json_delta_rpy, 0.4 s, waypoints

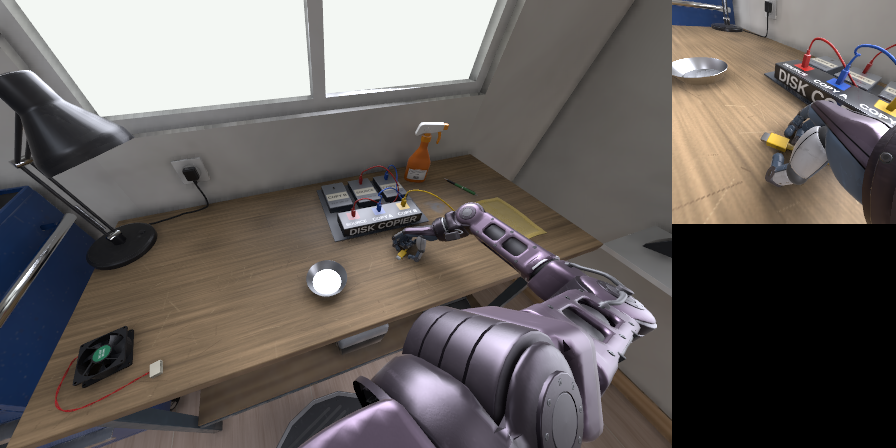R 295 -442 -3, -5 52 -85, 99 11 0, 17, tips 15 17 89, 14 57 90, 5 37 62, -8 34 55, -18 32 50. Base. Head -39 46. Camera 111 -53 525, 54 -43 -72, -62 -78 0

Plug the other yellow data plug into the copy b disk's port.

{"arm": {"position": {"x": -0.5, "y": 0.2, "z": -1.6}, "rotation": {"roll": -0.3, "pitch": 0.2, "yaw": 0.0}, "grip": 0.16, "thumb": {"thumb_x": -0.9, "thumb_y": 5.0, "thumb_z": 1.1}, "index": {"index_x": 0.2, "index_y": -3.0, "index_z": 0.9}, "middle": {"middle_x": 0.0, "middle_y": 0.0, "middle_z": 1.0}, "ring": {"ring_x": 0.0, "ring_y": 1.0, "ring_z": 0.0}, "little": {"little_x": 0.2, "little_y": -0.1, "little_z": 0.0}}, "base": {"forward": 0.1, "left": 0.2, "turn_left": 0.0}}
